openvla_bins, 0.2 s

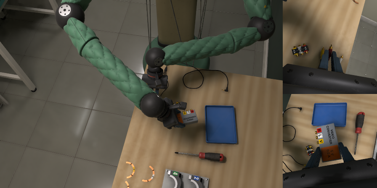R 159 104 1238, 57 31 76, 21 84 -50, 52. L 57 27 1359, -1 86 51, -99 -7 9, 10. Camera 1264, -9 -49 -87

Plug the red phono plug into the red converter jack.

128 128 128 128 128 128 96 156 120 111 126 115 117 0
